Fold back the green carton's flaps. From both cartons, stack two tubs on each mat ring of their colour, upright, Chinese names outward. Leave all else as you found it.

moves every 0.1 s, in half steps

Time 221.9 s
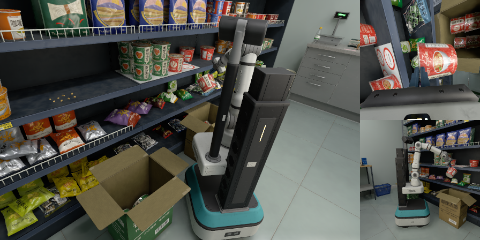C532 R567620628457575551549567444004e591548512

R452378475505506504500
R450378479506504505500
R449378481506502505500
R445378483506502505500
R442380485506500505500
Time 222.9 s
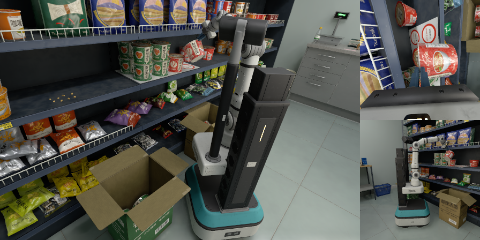C532 R535560621450567555546574451004e590547502

R440434499502488503500
R460458499
R478478501501496502500
R492490499
hold
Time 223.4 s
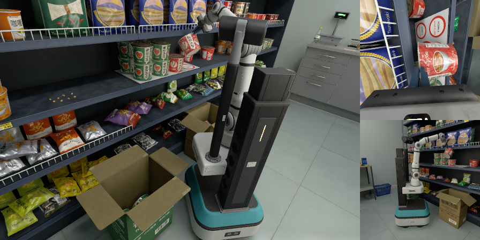C532 R528552621446566553547575454003e587548508

hold
hold
R490504507504500505500
R479508515508500507500
R465516523513498515500
R460522524519498519500
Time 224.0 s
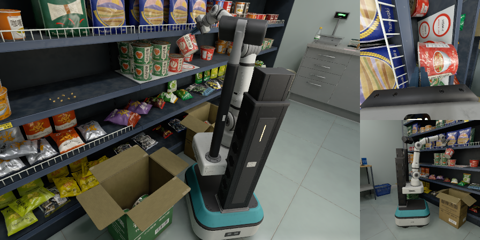C532 R524554623443560555543580458004e587548508

R469524522517500517500
R482522513511502512500
R493520508506502508500
R500516500504500505500
R509514491509498509500
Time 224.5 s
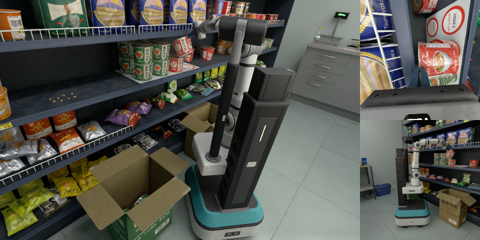C532 R519559627437548561534588466003e588547506

R516518481513498515500
R523524474519500519500
R526528471518500521500
R529530472519500523500
R528530474521500522500
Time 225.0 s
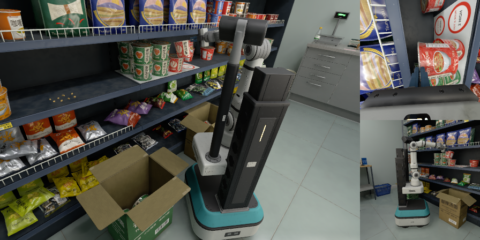C532 R525564620430526567518597482004e593547492

R526526478519500519500
R521522485516500515500
R509516499512498513500
R493510515509494509500
R479504535505484504500
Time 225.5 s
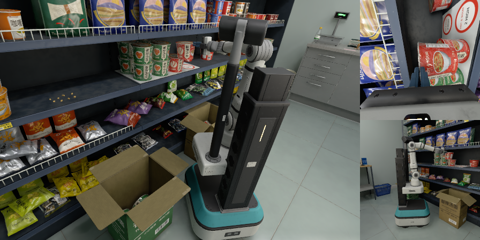C532 R529569618426507567505600495003e593548490

R469500550502474503500
R468500558501468502500
R468500561501466502500
R468500558501464502500
R470502557501466502500
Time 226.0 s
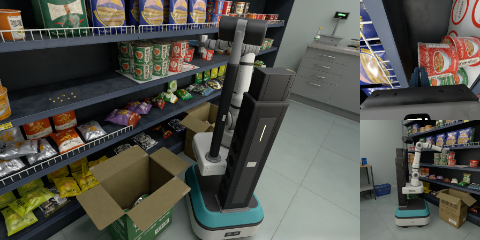C532 R520569632410505544505600497003e588549516

R475506548502472503500
R483508537502478506500
R490508524502488506500
R495508514502494506500
hold
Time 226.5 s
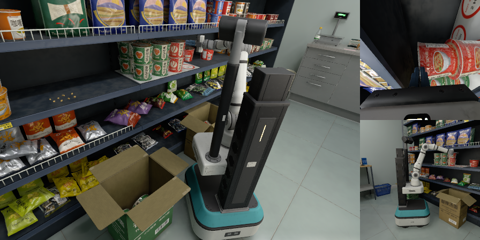C532 R516571641404501528501600500003e586554534

hold
hold
R500500500500500500513
hold
hold
hold
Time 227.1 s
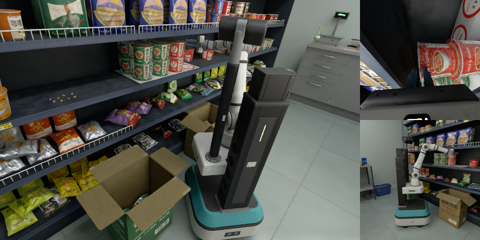C532 R516571641404500527500600500016e585554535

R502500499
R509500499
R522506494497502500500
R539516486496502501500
R540528481481508509497
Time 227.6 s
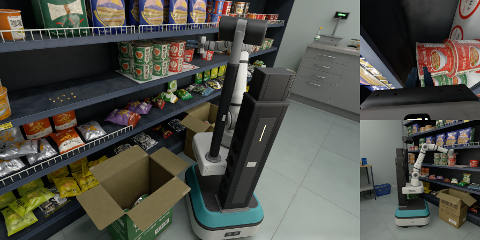C532 R521573639404501528500600498016e587553533

R529540479459516518500
R508548477434526526500
R495552476419532532500
R487556475413534536500
R487560475410536536500
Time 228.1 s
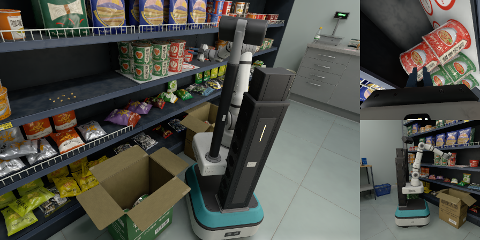C532 R523585634413501549471580447013e587549520

R487562472408536537500
R488562469408536537500
R487564475416534534500
R483564483428530527500
R479562498450520519500
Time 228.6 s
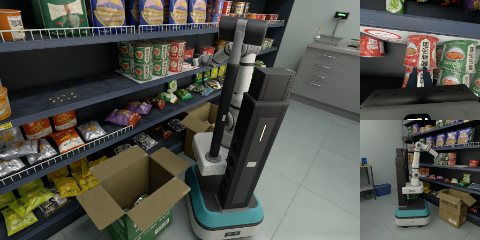C532 R519602627428521566435512425013e587548510

R473558514474510512500
R470548524491504504500
R470532527
R470516530
R468506534
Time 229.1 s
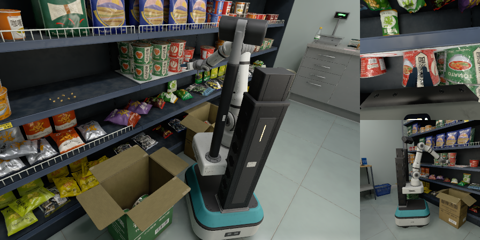C532 R512612633430526567431500428013e582550520

R462502535
R453500541
R451502548
R449500549
R449500549
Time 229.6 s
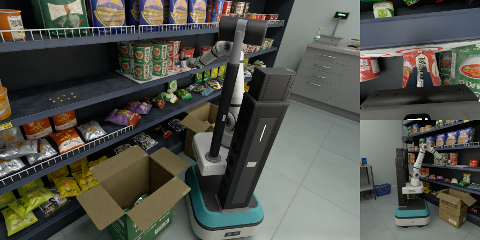C532 R500613644430526567431500428013e576554531

R448500551
R449500549
R451500545
R458500541
R465500533
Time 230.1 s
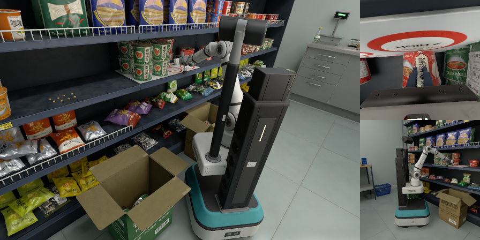C532 R488613656430526567431500428013e568560542

R473500524
R483500515
R491500509
hold
hold
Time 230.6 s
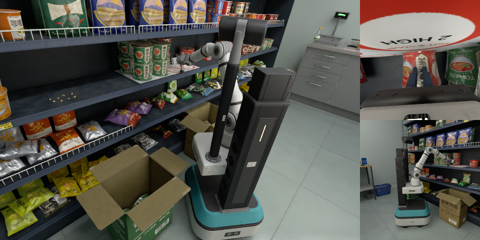C532 R484613660430525567431500428014e565562545

hold
R505498496500500500503
R513496488
R534488468
R556482447
R576476427
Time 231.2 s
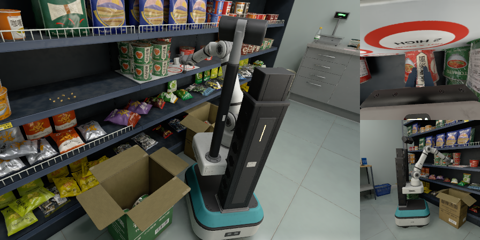C532 R490611654430525567431500428017e570558539

R586476418
R592474413
R594476412499500498500
R593488420499500496500
R590504437498500494506
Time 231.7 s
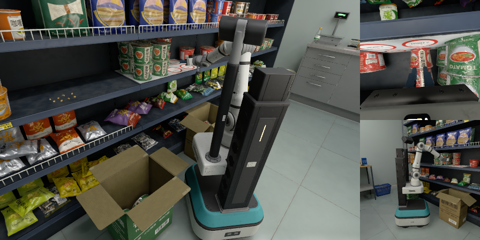C532 R514605632431526567431501428017e584549516

R584534473497498485500
R584564506496498478500
R581590530496496471500
R584600533495494469500
R582602532495490469500
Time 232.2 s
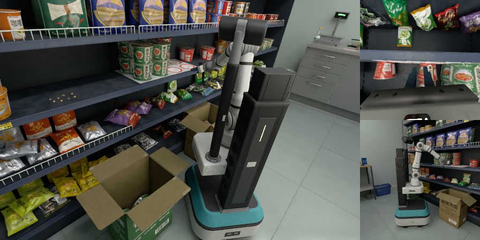C532 R535622633435541564434512426020e587549518

R584604528493488470500
R585604522492486469500
R587604518492484469500
R585604512492480469500
R585604508490476470500
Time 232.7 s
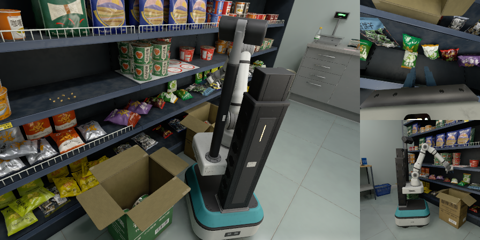C532 R558649638441562552450523416023e591554536

R585604505489470468500
R586606502489466468500
R586608502491460467500
R584606503491454467500
R583606509491448464500
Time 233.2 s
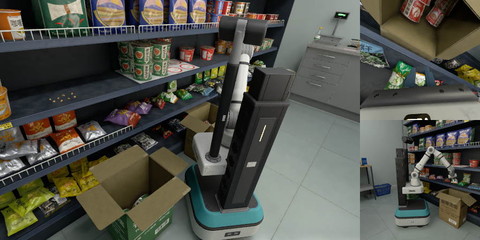C532 R580677639448581527488525404023e600566557

R581606515492442461500
R578604529492436459500
R573600543494430455500
R562594558497428455500
R548590566498432457500
